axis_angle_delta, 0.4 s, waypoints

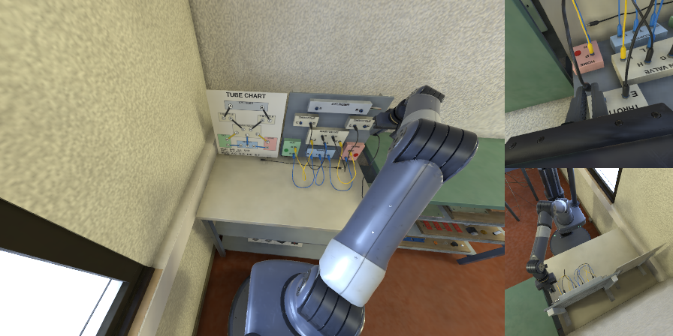R 678 -306 1037, 48 1 -88, -2 100 0, 11. Camera 19 161 1486, 66 7 -75, 11 -99 0

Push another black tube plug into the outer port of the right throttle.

position: 2.1 1.5 -0.6; rotation: 0.08 -0.93 -0.36 0.1; gripper: 0.0
